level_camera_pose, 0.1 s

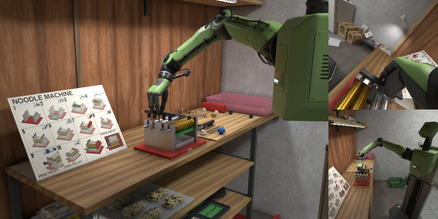R -21 299 1284, -1 100 -5, -62 -5 -79, 8, tips 16 34 124, 24 57 125, 6 57 125, -10 43 55. Base. Camera 469, 0 22 98, 100 0 0
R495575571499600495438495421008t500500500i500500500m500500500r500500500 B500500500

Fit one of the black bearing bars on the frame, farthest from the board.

R495576571499600496438496421000t501515495i499492497m500493497
